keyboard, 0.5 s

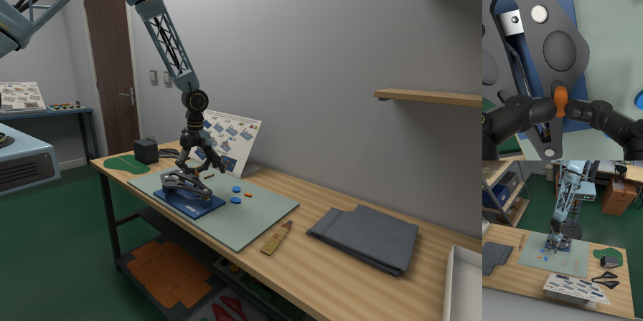R -158 395 888, 0 100 1, 82 0 58, 7, tips 0 -18 158, 30 100 173, 0 12 160, -30 101 173. Base. Camera 514, 1 36 93, 100 -4 0

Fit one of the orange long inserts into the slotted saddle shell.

> a1 f5 s3 x7
